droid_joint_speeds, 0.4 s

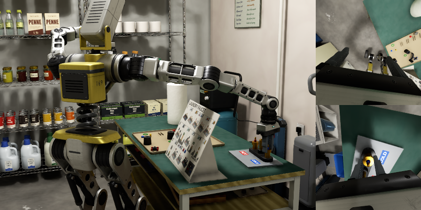R joints 67 76 -113 32 -52 64 62, 275 -726 64, 0 0 -100, -91 41 0, 30. L joints 125 38 -113 71 -64 99 -149, 511 265 409, 0 0 -100, 2 -100 0, 110. Torso joints 390. Base. Camera -1358 -987 581, 88 43 -19, 44 -90 -2

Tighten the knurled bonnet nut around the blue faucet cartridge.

[0.04, 0.01, -0.05, 0.03, 0.00, 0.00, 2.10, 1.00, 0.00, 0.00, 0.00, 0.00, 0.00, 0.00, 0.00, 0.00, 0.000, 0.000, 0.000, 0.000]
